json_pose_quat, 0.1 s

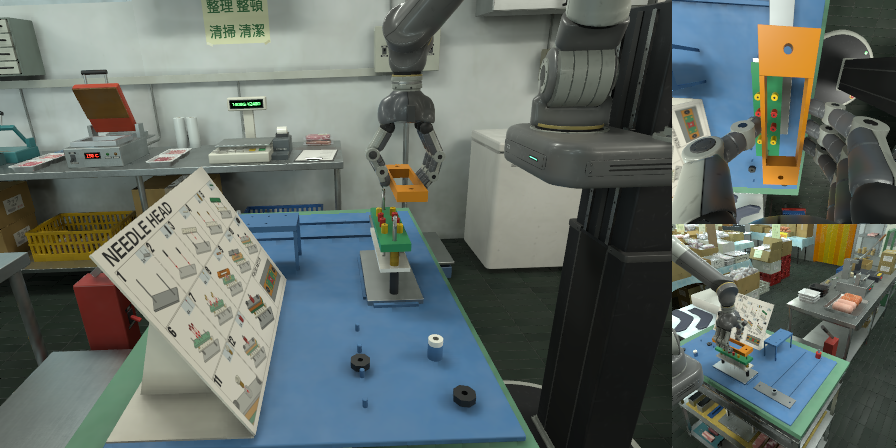R 404 24 229, 1 -1 -100, -100 -1 -1, 52, tips 0 -39 175, 30 37 178, 0 36 178, -30 36 178. Base. Camera 541 902 458, 1 -94 -35, -100 0 -3
{"arm": {"position": [0.404, 0.024, 0.229], "rotation": [0.001, -0.711, 0.703, -0.005], "gripper": 0.052, "thumb": [0.000, -0.039, 0.175], "index": [0.030, 0.037, 0.178], "middle": [0.000, 0.036, 0.178], "ring": [-0.030, 0.036, 0.178]}, "base": [0.000, 0.000, 0.000]}

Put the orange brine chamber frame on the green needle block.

{"arm": {"position": [0.393, 0.047, 0.224], "rotation": [0.001, -0.712, 0.702, -0.001], "gripper": 0.038, "thumb": [0.000, -0.020, 0.170], "index": [0.030, 0.027, 0.176], "middle": [0.000, 0.026, 0.176], "ring": [-0.030, 0.026, 0.176]}}
